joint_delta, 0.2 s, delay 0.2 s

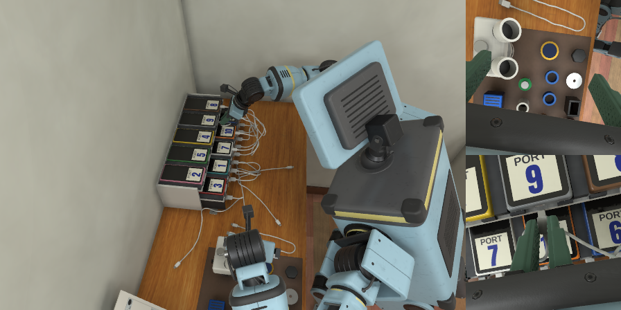R joints 128 31 -91 81 76 -63 33, 707 -143 155, 54 20 -82, 34 -94 0, 11. L joints 149 87 -78 125 128 -99 -26, 335 335 278, 11 -40 -91, -97 -25 0, 110. Torso joints 343. Base. Camera 181 655 1125, 33 -53 -78, -88 -47 -5

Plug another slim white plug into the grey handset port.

R493489503480485520496489 L499500499499499500499500 B500500500
